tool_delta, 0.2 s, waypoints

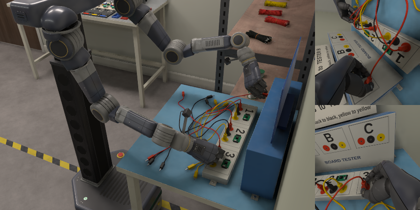R 182 849 859, 52 65 55, 74 -2 -67, 9, tips 15 30 124, 16 64 126, 6 44 74, -10 40 66, -21 39 59. L 397 761 1082, 71 69 -15, 43 -25 86, 5, tips 15 -32 124, 15 -62 125, 6 -43 74, -10 -40 66, -21 -39 60. Base. Camera 896, -3 59 81, 100 5 0

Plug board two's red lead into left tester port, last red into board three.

R500500500t500499500i500500500m500500500r500500500l500500500 L500500500500500500495t500496500i500503500m500500500r500499499l500500500 B500500500
